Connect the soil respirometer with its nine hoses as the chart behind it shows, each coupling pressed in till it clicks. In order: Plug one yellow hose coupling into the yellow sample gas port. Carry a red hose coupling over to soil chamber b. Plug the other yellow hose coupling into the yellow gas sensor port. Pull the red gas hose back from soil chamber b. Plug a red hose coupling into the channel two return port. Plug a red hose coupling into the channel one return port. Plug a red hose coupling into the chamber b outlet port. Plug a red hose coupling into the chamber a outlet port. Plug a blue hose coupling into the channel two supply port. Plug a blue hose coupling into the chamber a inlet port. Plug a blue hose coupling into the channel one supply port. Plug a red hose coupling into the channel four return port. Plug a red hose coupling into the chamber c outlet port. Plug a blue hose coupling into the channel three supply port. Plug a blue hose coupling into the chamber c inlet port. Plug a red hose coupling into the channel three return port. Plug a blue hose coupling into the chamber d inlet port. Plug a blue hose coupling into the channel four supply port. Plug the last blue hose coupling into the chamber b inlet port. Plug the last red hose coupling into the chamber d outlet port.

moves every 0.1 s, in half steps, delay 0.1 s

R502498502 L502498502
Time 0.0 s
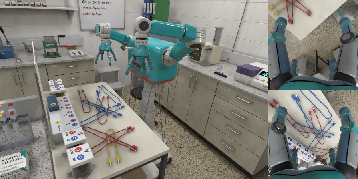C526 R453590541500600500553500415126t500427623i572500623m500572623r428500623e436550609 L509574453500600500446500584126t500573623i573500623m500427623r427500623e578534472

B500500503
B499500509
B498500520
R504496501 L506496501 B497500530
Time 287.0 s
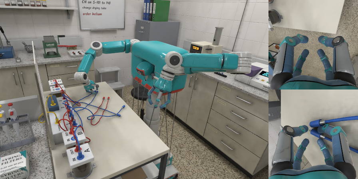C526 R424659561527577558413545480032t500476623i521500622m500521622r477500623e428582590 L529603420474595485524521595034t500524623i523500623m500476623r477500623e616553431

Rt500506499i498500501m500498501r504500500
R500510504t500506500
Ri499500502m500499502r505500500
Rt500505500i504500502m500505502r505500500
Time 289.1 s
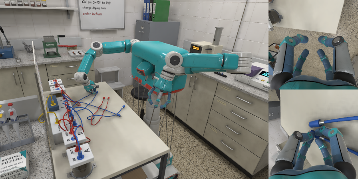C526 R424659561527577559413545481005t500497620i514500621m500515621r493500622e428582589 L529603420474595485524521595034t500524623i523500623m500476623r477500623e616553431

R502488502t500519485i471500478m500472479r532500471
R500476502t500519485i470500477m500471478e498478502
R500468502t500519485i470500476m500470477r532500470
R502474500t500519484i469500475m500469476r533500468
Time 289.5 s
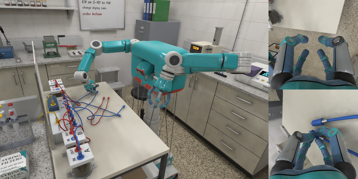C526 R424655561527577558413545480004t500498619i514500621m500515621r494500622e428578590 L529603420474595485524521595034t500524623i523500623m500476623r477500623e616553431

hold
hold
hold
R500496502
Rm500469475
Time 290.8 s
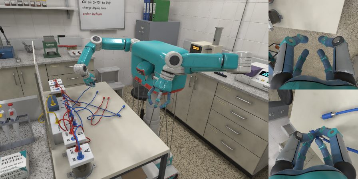C526 R424641561523580555410540480004t500498619i514500621m500515621r494500622e427569595 L529603420474595485524521595034t500524623i523500623m500476623r477500623e616553431

R491438493476510533500
R484444488469512540500e506436552
R477452481463514543500e509444553
R473458477461516541500e508458551
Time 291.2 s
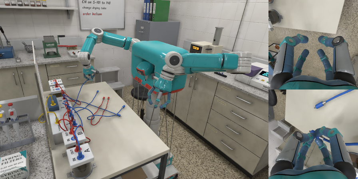C526 R420630557502594535402508483004t500498619i514500621m500515621r494500622e428556606 L529603420474595485524521595034t500524623i523500623m500476623r477500623e616553431

R466466470460516539500e507470543
R457476465458516539500e506480534
R448482456456516538500
R441484449456516538500t500519484
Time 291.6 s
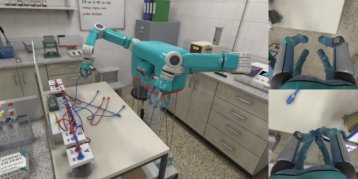C526 R410625549476597507403476497003t500498619i514500621m500515621r494500622e430551614 L529603420474595485524521595034t500524623i523500623m500476623r477500623e616553431

R437486445454516536500t500521482i467500472m500467473r535500465
R435488444452514534500t500523478i464500466m500464467r537500458
R433490446452512532500t500526474i462500460m500461461r539500452
R433494446453512530500t500526472i461500457m500460458r540500449e492528497
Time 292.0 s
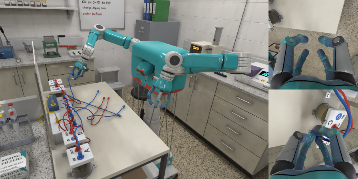C526 R395622537451585480413454520003t500499619i514500621m500515621r494500621e429555615 L529603420474595485524521595034t500524623i523500623m500476623r477500623e616553431

R433498448461510525500t500526473e490532487
R433504448470506518500r540500450e491534475
R436512453481504510500m500460459
R443516463493502505500i461500458
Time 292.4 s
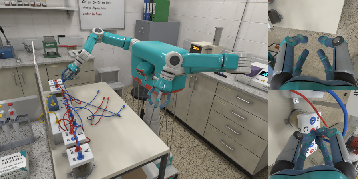C526 R380623526439571465421449535003t500499618i513500621m500515621r494500621e427561610 L529603420474595485524521595034t500524623i523500623m500476623r477500623e616554431

R459514475496500502500
R474510485498500502500t500524476i462500461m500462462r539500454
R487506494t500522480i465500467m500464468r537500461
Rt500518485i470500475m500469476r533500469
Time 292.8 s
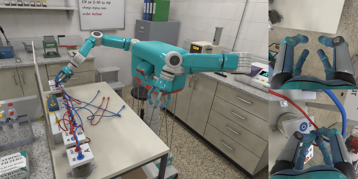C526 R373626522438570465422449536002t500499618i513500621m500515621r494500621e426565606 L529603420474595485524521595034t500524623i523500623m500476623r477500623e616554431

hold
hold
hold
R504504500500502498500
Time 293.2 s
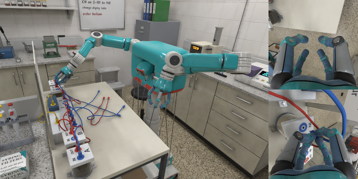C526 R373626522438570465422449536003t500499619i513500621m500515621r494500621e426566606 L529603420474595485524521595034t500524623i523500623m500476623r477500623e616554431

R508510499498504496500
R508516499497504494500
R508516499497504492500
R504514500
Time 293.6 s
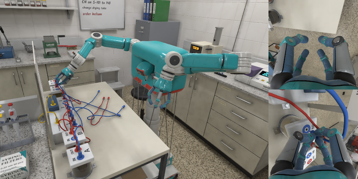C526 R374630521439572465421452539003t500499619i513500621m500515621r494500621e426568605 L529603420474595485524521595034t500524623i523500623m500476623r477500623e616554431

R500510500500502498500m500469475
R496508502
R492506503
R494508503500500498500
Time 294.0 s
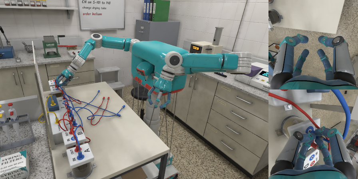C526 R373632522440572466421453540003t500499619i513500621m500515621r494500621e426569604 L529603420474595485524521595034t500524623i523500623m500476623r477500623e616554431

R500510500500500496500
R500518502499500494500t500520483i467500472m500467473r535500466e499506492
R500526502499500492500t500523479i464500466m500464467r537500459
R500534500501500492500t500525475i462500460m500461461r539500453
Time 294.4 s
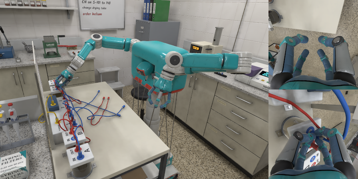C526 R373633522442573465420456541003t500499619i513500621m500515621r494500621e426569604 L530602421474595485524521595034t500524623i523500623m500476623r477500623e616553431

R500540500t500526473i461500457m500460458r540500450
R500538500
R498528502
R500520502502500498500
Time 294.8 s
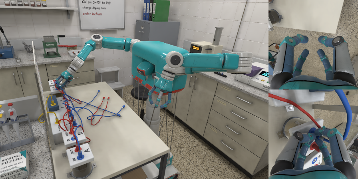C526 R373635521442573464420456541003t500499618i513500621m500515621r494500621e426571604 L530603421474595485524521595034t500524623i523500623m500476623r477500623e616553431

R500510502502500502500
R502504502502500504500
R502502502503500506500
hold
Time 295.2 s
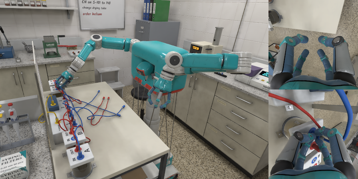C526 R373635521440572465421453540003t500499618i513500621m500515621r494500621e426571604 L529603420474595485524521595034t500524623i523500623m500476623r477500623e616553431

R500500502
hold
hold
R500496502
R500492502t500525474i461500458m500460459r540500451
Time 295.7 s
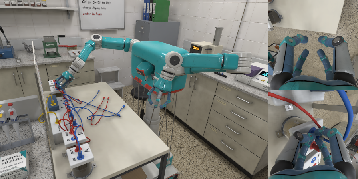C526 R373635521440572465421453540003t500499618i513500621m500515621r494500621e426571604 L529603420474595485524521595034t500524623i523500623m500476623r477500623e616553431

Rt500516485i468500472m500467472r532500468
Rt500496499i489500493m500487493r507500492
Rt500479504i508500501m500506501r485500501
Rt500478505i511500502m500509502r483500502
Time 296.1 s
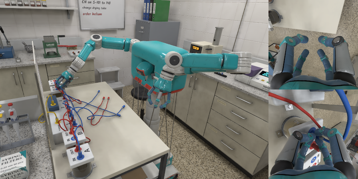C526 R373634522440572466421453540008t500494618i515500621m500516621r491500620e426570604 L529603420474595485524521595034t500524623i523500623m500476623r477500623e616553431

R502494500i512500502m500510502
Ri510500502m500508502
Rt500496501i507500502m500503501r495500501
Rt500496501m500500501r495500501
